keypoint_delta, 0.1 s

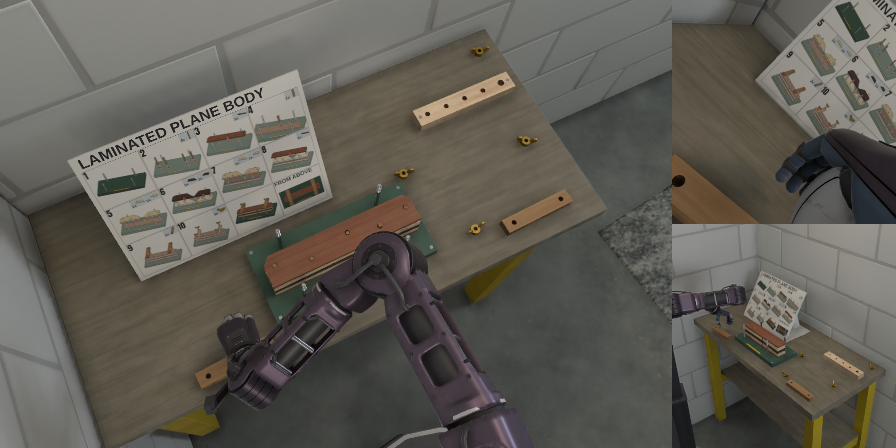R -162 1107 183, 0 100 1, -47 0 88, 41, tips 12 13 104, 18 66 105, 4 66 105, -11 67 102, -23 68 92. Base. Camera 1177, 1 94 35, 100 -1 0

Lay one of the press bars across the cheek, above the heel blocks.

R493510484501500497496500505t500499500i500500500m500500499r500501500l500501500 B500500500
